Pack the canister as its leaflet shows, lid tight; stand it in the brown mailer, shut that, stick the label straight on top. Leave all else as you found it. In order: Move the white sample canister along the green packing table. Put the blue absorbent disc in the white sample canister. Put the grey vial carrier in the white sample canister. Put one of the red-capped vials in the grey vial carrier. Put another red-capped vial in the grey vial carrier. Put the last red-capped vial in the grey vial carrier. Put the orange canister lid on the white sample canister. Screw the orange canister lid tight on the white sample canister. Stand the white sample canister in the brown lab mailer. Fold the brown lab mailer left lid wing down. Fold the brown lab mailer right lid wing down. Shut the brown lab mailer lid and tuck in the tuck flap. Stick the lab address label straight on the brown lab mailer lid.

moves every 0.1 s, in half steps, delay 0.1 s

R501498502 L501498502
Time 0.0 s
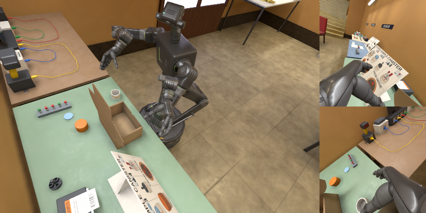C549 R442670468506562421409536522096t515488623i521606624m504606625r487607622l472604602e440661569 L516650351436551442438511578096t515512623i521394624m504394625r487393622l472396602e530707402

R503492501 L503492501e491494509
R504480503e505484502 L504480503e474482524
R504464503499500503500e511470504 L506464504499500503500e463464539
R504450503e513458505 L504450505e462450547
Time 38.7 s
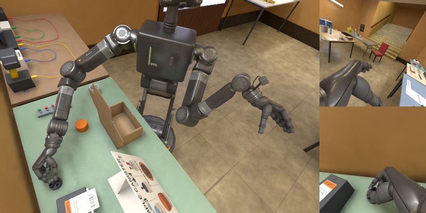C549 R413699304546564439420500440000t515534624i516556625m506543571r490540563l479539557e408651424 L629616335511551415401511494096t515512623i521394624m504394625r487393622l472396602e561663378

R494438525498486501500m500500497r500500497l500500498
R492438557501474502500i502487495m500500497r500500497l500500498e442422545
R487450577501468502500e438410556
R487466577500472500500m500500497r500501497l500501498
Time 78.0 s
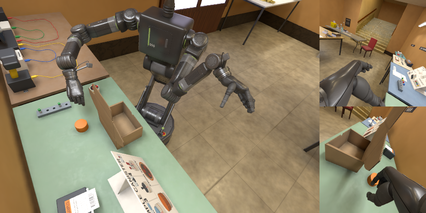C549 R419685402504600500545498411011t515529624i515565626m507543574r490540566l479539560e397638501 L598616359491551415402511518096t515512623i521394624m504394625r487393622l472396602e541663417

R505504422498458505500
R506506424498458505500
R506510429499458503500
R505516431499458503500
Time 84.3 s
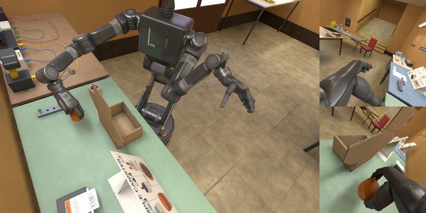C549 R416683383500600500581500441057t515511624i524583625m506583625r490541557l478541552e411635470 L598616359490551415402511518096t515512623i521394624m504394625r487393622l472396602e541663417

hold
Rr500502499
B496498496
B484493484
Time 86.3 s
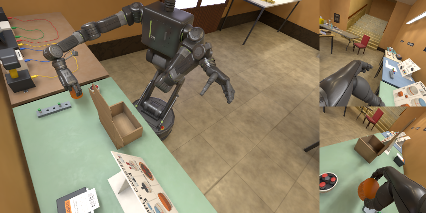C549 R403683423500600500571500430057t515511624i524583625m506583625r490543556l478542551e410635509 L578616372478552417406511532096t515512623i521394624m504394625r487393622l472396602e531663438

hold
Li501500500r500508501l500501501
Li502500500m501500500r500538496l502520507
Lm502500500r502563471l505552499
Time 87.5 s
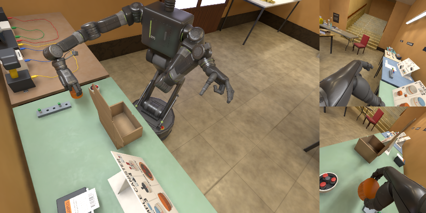C549 R403683423500600500572500431057t515511624i524583625m506583625r490543556l478542551e410634509 L576617372477551417406511534096t515510624i524399625m506397625r490459567l479461561e532664438

R516496515500484500500 L412534495502526499500t500494500i500503500m500505500e554558530
R515496513500484500500 L401536500502532499500t500496501i500503500l500500499e562558533
R516498515500484500500 L395540507502534499500t500491501i500505500m500505500r500500498l500500498e567554530
R513494514500486500500 L398536513503532501500t500498500i500499500m500501500r500501500l500500499e571544524
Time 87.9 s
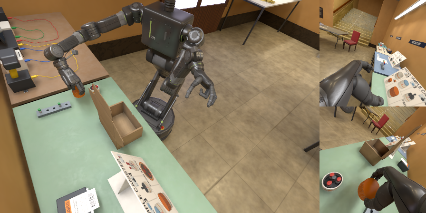C549 R405683425500600500579500439057t515511624i524583625m506583625r490543556l478542551e410635510 L558624371463553424414512550082t515501625i524405626m506404625r490459566l479461560e541674444

R513496514500486500500 L397538520503532501500t500502500i500499500e573536519
R513496514500484500500 L399536525502534499500t500505499r500500501l500500501e572528512
R515498513500484500500 L400536532502534499500e574520507
R515496513500484500500 L403536537502534499500e575512500
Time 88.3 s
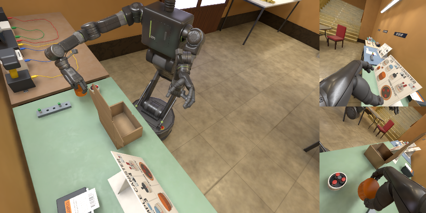C549 R408683428500600500585500448057t515511624i524583625m506583625r490543556l478542551e410635510 L537632375448554434427511568082t515501625i524405626m506404625r490460566l478461559e555682449

R513496514500486500500 L404536541504536500500e569506496
R513496514500486500500 L404538545504536500500e541508507
R513496514500486500500 L406536549502536499500e517510518
R513496514500484500500 L406538553502536499500e514510520
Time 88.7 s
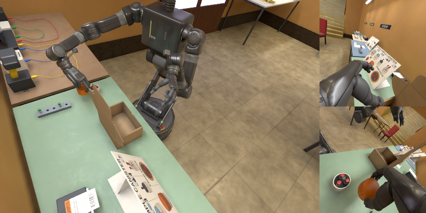C549 R410682430500600499590500456057t515511624i524583625m506583625r490543556l478542551e410635511 L517640384434556449445510583083t515502624i524405626m506404625r490460566l478461560e567684449

R513498514502484499500 L410538553502536499500e519508513
R512496512500484500500 L415540553503536501500e513508514
R515496513500484500500t502521497i498489499 L416542555503536501500e503512521
R515494513500486500500 L415544558502536499500e498510523
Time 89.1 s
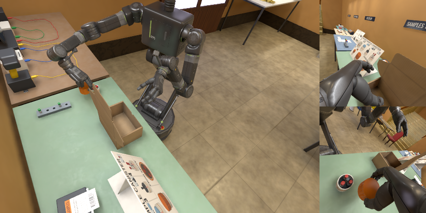C549 R413682433500600500594500467057t515511624i524583625m506583625r490543556l478542551e410635510 L498648395425557468466509594083t515502624i524405626m506404625r490460566l478461560e570686453

R513496514500486500500 L415544558502536499500e498508523
R513496514500484500500 L416546557504536498500e501504515
R513496514500484500500 L419548558504536500500e505500502
R515496513500484500500 L419550558502536499500e508498494
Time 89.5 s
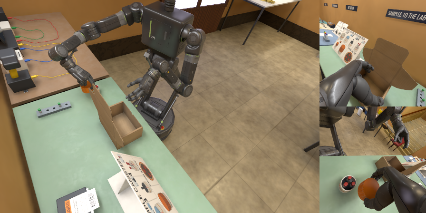C549 R415682435500600500597500477057t516511624i523583625m506583625r490543556l478542551e409635511 L480658407420559488490507599083t515502624i524405626m506404625r490460566l478461560e569688457

R514498511500486500500 L421552557502536499500e507496486
R514496511500486500500 L420552555502538499500e499494487
R515496513502486499500 L422554555504538500500e491496491
R513496514500484500500 L421556553504538500500
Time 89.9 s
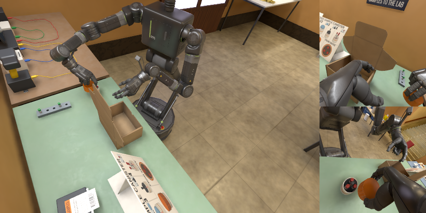C549 R418682437500600500599500487057t516511624i523583625m506583625r490543556l478542551e409636511 L464669419420559510516505599083t515502624i524405626m506404625r490460566l478461560e570687455

R513498514500484500500 L423558552502538499500
R512498512500484500500 L422560550502538499500
R515498513500484500500 L421562548502538499500e471478463
R515496513500484500500 L420564546503538501500e468468446
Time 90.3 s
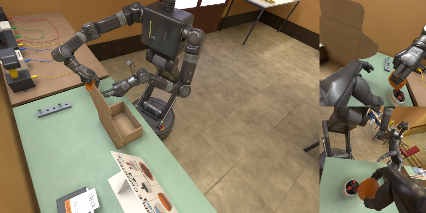C549 R420682440500600500600500498057t516511624i523583625m506583625r490543556l478542551e410636511 L448681430426559531541503591083t515502624i524405626m506404625r490460566l478461560e566686453

R515498513500486500500 L421568544502538499500e459464446
R514500511502486499500 L427566541504536498500
R511502510500486500500t500521497 L437556534502532499500
R511500508500488500500 L456538523502524499500
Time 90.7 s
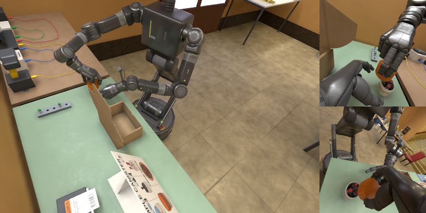C549 R422682442501600500600499508057t516511624i523583625m506583625r490543556l478542551e410636511 L433695440437559550563500578083t515502624i524405626m506404625r490460566l478461560e558680444

L480516509
hold
hold
hold
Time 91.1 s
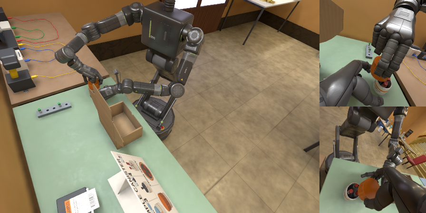C549 R423682443501600500599499512057t515511624i523583625m506583625r490543556l478542551e410637511 L429699442441559556568500573083t515502624i524405626m506404625r490460566l478461560e552677441

hold
hold
R502498499 L502496499
L503494501
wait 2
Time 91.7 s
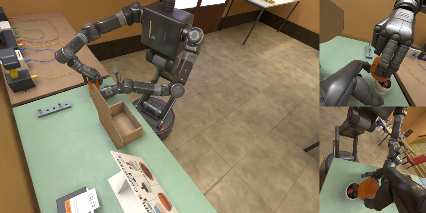C549 R423682443501600500599499512057t515511624i523583625m506583625r490543556l478542551e410637511 L429699442441559555568500573083t515502624i524405626m506404625r490460566l478461560e552677441

hold
R500488509 L489512510
R496482515 L474526519
R495482513 L467532529
L469530528
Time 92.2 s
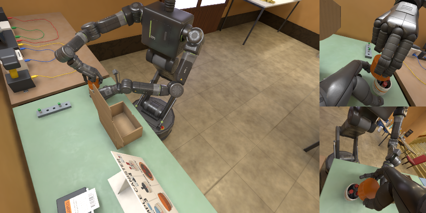C549 R422681444500600500599500512057t515511624i523583625m506583625r490543556l478542551e409636512 L426701444441559556568500573083t515502624i524405626m506404625r490460566l478461560e550677443

L476524524
R504498500 L484518518
L494508510
L500502504
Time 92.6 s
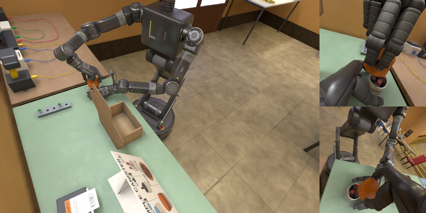C549 R422680444501600500599499512057t515511624i523583625m506583625r490543556l478542551e409636513 L421706448441559555568500573083t515502624i524405626m506404625r490460566l478461560e544678447

hold
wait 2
Lt500496500i500502500m500503500
Lt500494500i500504500m500505500
Lt500494500i500504500
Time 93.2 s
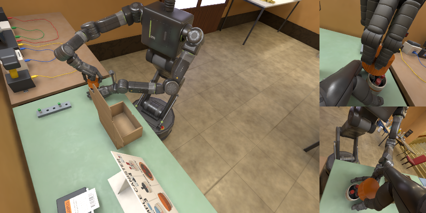C549 R422680444501600500599499512057t515511624i523583625m506583625r490543556l478542551e409636513 L420707449441559555568500573080t515500624i524406626m506406625r490460566l478461560e544678448

Lt500494500i500504500m501505500
Lt500494500i500504500m501505500
Rt499521497m501489499 Lt500494500i500504500m500505500
Lt500495500i500504500m500505500
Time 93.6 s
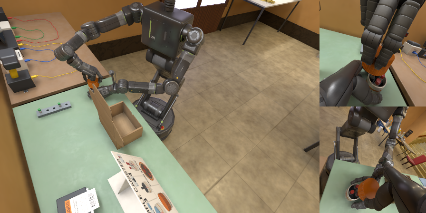C549 R422680445501600500599499512057t515511624i523583625m506583625r490543556l478542551e409636513 L420707449441559555568500573066t515493624i524411626m507412625r490460566l478461560e544678448

Lt500495500i500504500m500505500
Lt500495500i500505500m500505500
Li500504500m500505500
Rt502521497 Lt500501500i500505500m500501500
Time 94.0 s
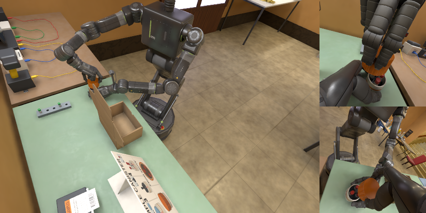C549 R422680445501600500599499512057t513512624i523583625m507584626r490543556l478542551e409636513 L420707449441559555568500573056t515488624i524416626m506417625r490460566l478461560e544678448

Li500505500
Li500505500
Lt500495500i500501500m500502500
Lt501486499i500503499m500506499r500500498l501499498
Lt501478497i499507499m500509498r500500497
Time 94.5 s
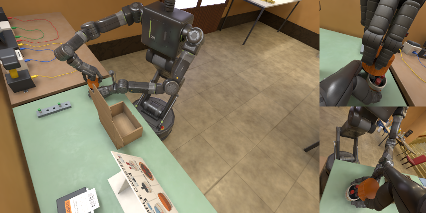C549 R422680444501600500599499512057t514512624i523583625m507584626r490543556l478542551e409636513 L420707449441559555568500573055t515489624i524420626m506419625r490460566l478461560e544678448

Rt503521497m499489498 Lt501479497i499509499m500510498l501500497
Lt501479497i499511499m500511498r500500497l501500497
Lr500500497
Li499511499r500500497l500500498
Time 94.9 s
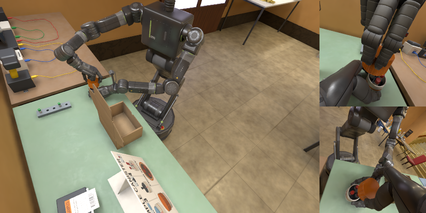C549 R422680444501600500599499512057t515511624i523583625m506584626r490543556l478542551e409636513 L420707449441559555568500573052t515486624i524420625m507419625r490460563l479461556e544678448

Lr500500497l500500498
hold
R498504510498500501500 Lr500499497l500499498
R490518527496500500500
R487532533
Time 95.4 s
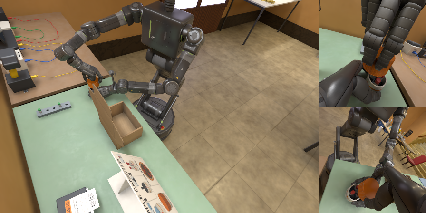C549 R421681445500600499599500512057t516511624i523583625m506584626r490543556l478542551e408636513 L420707449441559555568500573052t515487624i524420625m507420625r490460559l479460553e544678448

R491540524497500499500 Lr500499498l500499498
R497542512
R502536504
R502526499 Lr499499499
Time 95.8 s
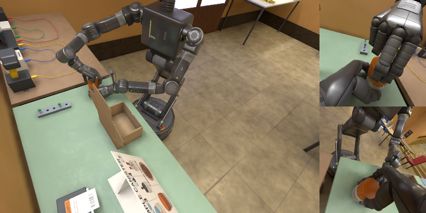C549 R419689450501600498599499512057t516511624i523583625m506584626r490543556l478542551e407640519 L420707449441559555568500573052t515487624i524420625m507420625r490459557l478459551e544678448

R502518499
R503512501
hold
R501510502500500500500
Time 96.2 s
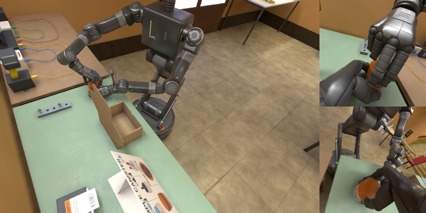C549 R420692449501600497599500512057t515512624i523583625m506584626r490543556l478542551e408641518 L420707449441559555568500573052t515486624i524420625m507419625r490458556l478459551e544678448

Rt500521497m501489498
hold
R502508504
R502502504
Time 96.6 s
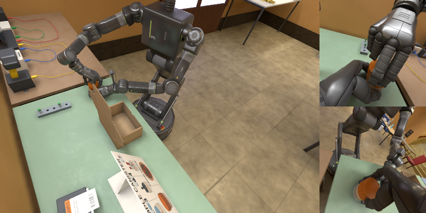C549 R419692449500600497599500512057t515512624i523583625m507584626r490543556l478542551e408641518 L420707449441559555568500573052t516486624i524420625m507419625r490458556l478459551e544678448

R502496504
R501496502
R500496500
hold
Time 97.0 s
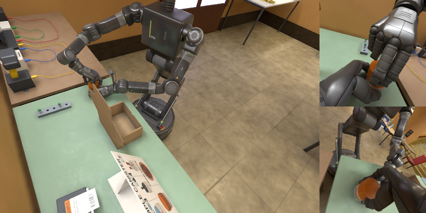C549 R419691450501600497599500512057t514512624i523583625m507584626r490543556l478542551e408641519 L420707449441559555568500573052t515486624i524420625m507419625r490458556l478459551e544678448

hold
hold
hold
R503498501t502521497
R504500503
